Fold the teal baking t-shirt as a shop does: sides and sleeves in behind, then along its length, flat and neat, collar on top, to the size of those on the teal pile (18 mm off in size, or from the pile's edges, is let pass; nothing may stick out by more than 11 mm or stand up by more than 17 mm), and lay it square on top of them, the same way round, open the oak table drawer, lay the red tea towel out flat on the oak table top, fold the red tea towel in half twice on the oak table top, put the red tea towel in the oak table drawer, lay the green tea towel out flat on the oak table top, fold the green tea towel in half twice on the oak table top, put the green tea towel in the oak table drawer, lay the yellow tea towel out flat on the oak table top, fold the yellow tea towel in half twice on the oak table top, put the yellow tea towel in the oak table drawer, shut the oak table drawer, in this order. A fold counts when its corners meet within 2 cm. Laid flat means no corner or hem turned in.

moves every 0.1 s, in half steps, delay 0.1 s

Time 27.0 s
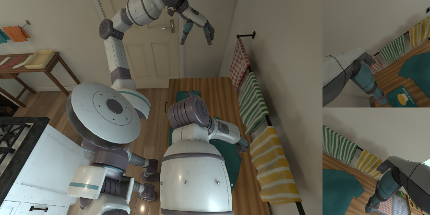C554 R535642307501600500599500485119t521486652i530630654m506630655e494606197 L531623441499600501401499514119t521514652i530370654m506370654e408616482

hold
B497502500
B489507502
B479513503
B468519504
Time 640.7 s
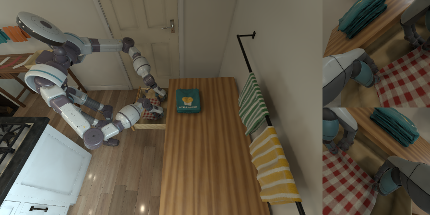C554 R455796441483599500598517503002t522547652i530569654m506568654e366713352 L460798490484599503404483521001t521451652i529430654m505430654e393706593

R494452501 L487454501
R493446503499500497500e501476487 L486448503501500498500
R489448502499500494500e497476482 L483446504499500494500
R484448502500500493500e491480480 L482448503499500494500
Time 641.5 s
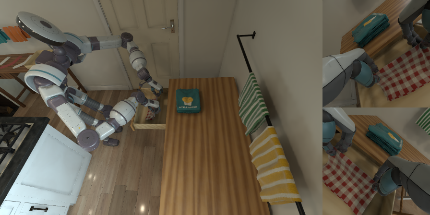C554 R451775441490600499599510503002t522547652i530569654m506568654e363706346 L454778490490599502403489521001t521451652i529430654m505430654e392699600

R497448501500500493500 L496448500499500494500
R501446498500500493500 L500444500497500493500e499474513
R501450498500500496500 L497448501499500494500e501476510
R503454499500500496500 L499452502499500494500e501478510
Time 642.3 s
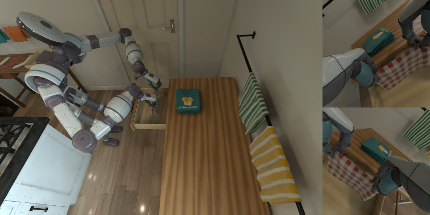C554 R451755441500600500600500503002t522546652i530569654m506568654e363699342 L454758490499600500402499520001t521451652i529430654m505430654e391691605

R500496500498500499500 L500496500500500500500
R500500500
hold
hold
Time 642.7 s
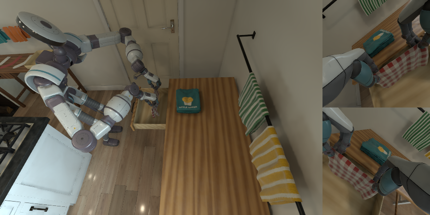C554 R452753441500600500600500503002t522546652i530569654m506568654e363698342 L454756490500600500402500521001t521451652i529430654m505430654e391691606

hold
hold
hold
hold
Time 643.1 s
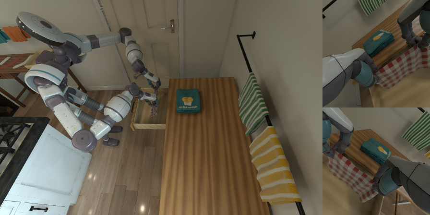C554 R452754441500600500600500503002t522546652i530569654m506568654e363698342 L454756490500600500402500521001t521451652i529430654m505430654e391691606

hold
hold
hold
hold
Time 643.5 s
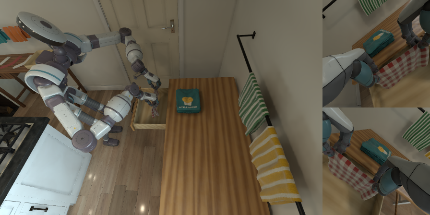C554 R452754441500600500600500503002t522546652i530569654m506568654e363698342 L454756490500600500402500521001t521451652i529430654m505430654e391691606

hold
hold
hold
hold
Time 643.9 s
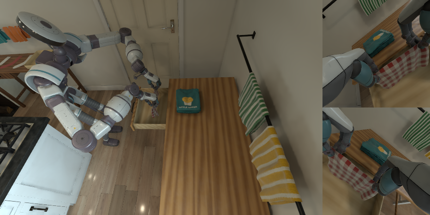C554 R452754441500600500600500503002t522546652i530569654m506568654e363698342 L454756490500600500402500521001t521451652i529430654m505430654e391691606

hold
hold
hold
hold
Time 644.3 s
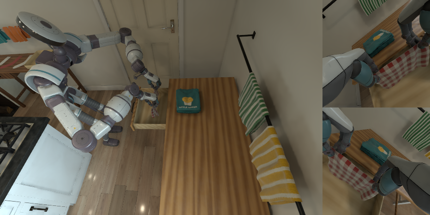C554 R452754441500600500600500503002t522546652i530569654m506568654e363698342 L454756490500600500402500521001t521451652i529430654m505430654e391691606

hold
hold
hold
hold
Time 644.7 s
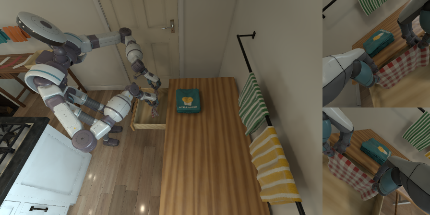C554 R452754441500600500600500503002t522546652i530569654m506568654e363699342 L454756490500600500402500521001t521451652i529430654m505430654e391691606

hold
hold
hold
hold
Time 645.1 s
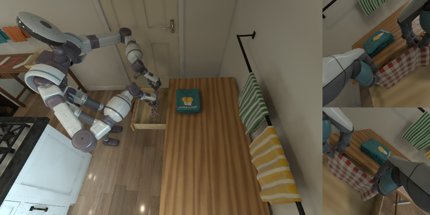C554 R452754441500600500600500503002t522546652i530569654m506568654e363698342 L454756490500600500402500521001t521451652i529430654m505430654e391691606

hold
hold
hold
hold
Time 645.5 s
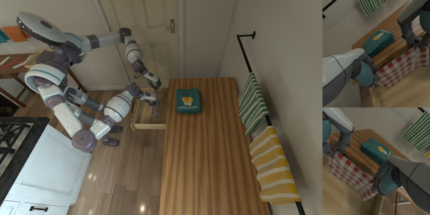C554 R452754441500600500600500503002t522546652i530569654m506568654e363698342 L454756490500600500402500521001t521451652i529430654m505430654e391691606

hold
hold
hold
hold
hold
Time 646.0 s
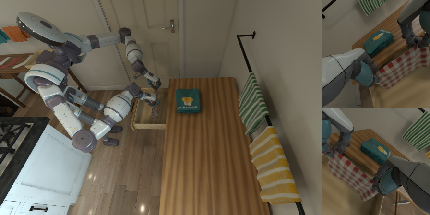C554 R452754441500600500600500503002t522546652i530569654m506568654e363698342 L454756490500600500402500521001t521451652i529430654m505430654e391691606

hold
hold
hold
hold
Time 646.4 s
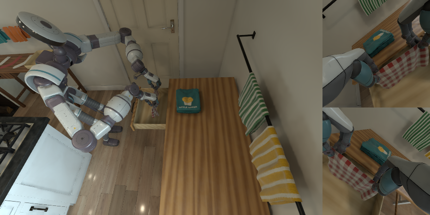C554 R452754441500600500600500503002t522546652i530569654m506568654e363698342 L454756490500600500402500521001t521451652i529430654m505430654e391691606

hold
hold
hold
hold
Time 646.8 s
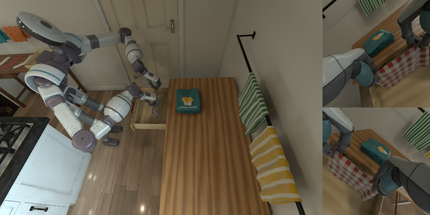C554 R452754441500600500600500503002t522546652i530569654m506568654e363698342 L454756490500600500402500521001t521451652i529430654m505430654e391691606

R506500499501500498500 L507502500499500497500
R511500498502500494500 L513502499500500493500
R517502496500500488500 L519506500498500489500
R521504497501500487500 L522508500496500488500
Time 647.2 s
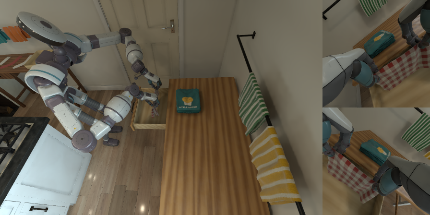C554 R453754441503600500600497503002t522546652i530569654m506568654e362699342 L456757490503600500402503521001t521451652i529430654m505430654e391691605

R523506498501500487500e496504500 L524512499497500486500
R525506497500500486500 L527514498497500486500
R524506496500500486500 L524516499497500486500
R524510496501500484500 L523518501497500486500
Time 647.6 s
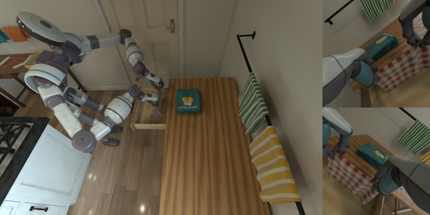C554 R459755441513599500599487503002t522546652i530569654m506568654e362700342 L461759490513599497403513521001t521451652i529430654m505430654e390694605

R524512496501500484500 L524518499496500483500
R521516497501500487500 L523524498496500483500e495520497
R518518497501500487500 L521528497497500486500
R518522497501500484500 L522530500497500486500
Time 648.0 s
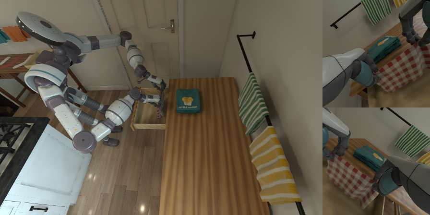C554 R464757440523597501597477503002t522546652i530570654m506568654e360704343 L467764489523597495405524521001t521451652i529430654m505430654e388698605

R518524497500500486500 L519530500497500486500
R516522498500500488500 L516528501498500489500
R510516499501500491500e496510502 L513522499498500492500
R507512500502500494500 L509516501500500493500
